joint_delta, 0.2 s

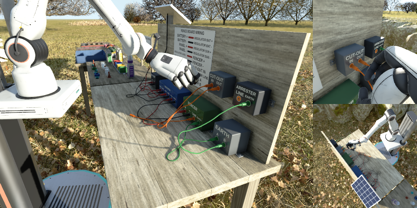R joints 1 17 125 40 -26 26, 718 -22 229, 53 27 -80, 65 -74 18, 8, tips 24 45 154, 25 89 156, 9 61 105, -14 58 94, -30 56 85. Torso joints 591. Base. Camera 520 -806 495, 6 91 -42, 100 -7 0

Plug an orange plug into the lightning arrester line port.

R519478536309539611500t500500500i500500500m500501500r500500499l500500500 B500500500
